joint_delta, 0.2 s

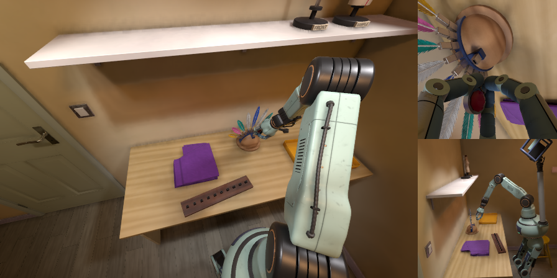R joints 41 42 99 56 27 152, 488 -334 173, 43 5 -90, -44 89 -16, 5, tips 0 -14 146, 4 2 145, -11 7 145. Torso joints 304. Base. Camera 42 179 834, 60 -26 -76, -40 -92 0

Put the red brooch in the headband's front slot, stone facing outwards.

R492502495499476553495t500508496i496498498m507491495
